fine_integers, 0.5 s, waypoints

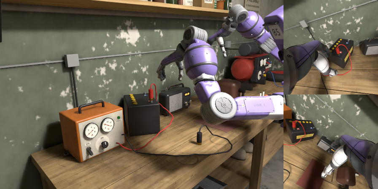R 507 50 397, 0 0 -100, 100 0 0, 96, tips 15 -12 123, 21 106 124, 4 106 125, -13 107 122. L 542 355 323, 17 -24 -95, -93 -37 -7, 60, tips 15 -9 125, 21 -85 125, 4 -84 126, -12 -85 122. Camera -70 1081 497, 73 -64 -26, -67 -74 -4
50698,4977,39721,-22225,-22191,-14,9600,1492,-1201,12307,2112,10563,12425,393,10632,12533,-1256,10667,12163,54207,35503,32293,24802,-16964,4303,6022,1526,-910,12469,2116,-8451,12487,406,-8412,12566,-1238,-8496,12166

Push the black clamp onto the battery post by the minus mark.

50671,4998,39681,-22228,-22198,-5,9600,1492,-1200,12307,2113,10562,12425,393,10631,12533,-1256,10666,12164,43391,35305,28695,24268,-15088,6382,6022,1530,-919,12471,2112,-8468,12488,409,-8429,12569,-1235,-8513,12167
